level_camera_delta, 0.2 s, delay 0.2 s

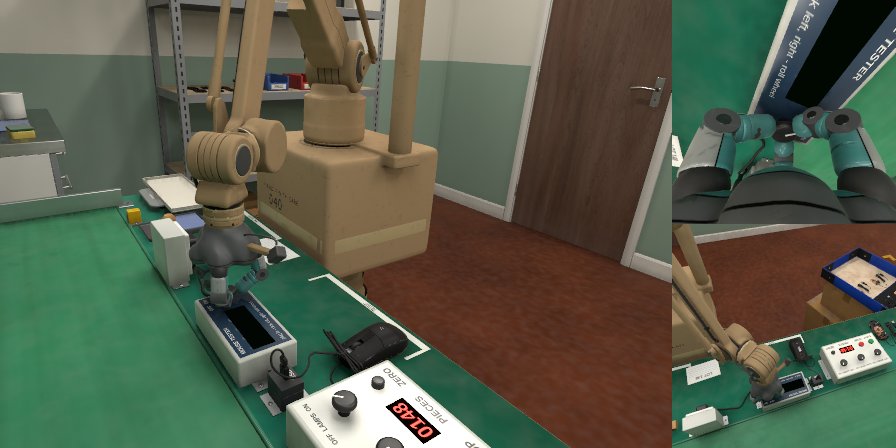R -159 371 625, 0 100 0, -87 0 -49, 22, tips 0 -21 109, 18 11 109, -19 11 110. Camera 431, 1 37 93, 100 -3 0

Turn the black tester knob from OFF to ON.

R500500500500584500485t500506496i491495493m511493491
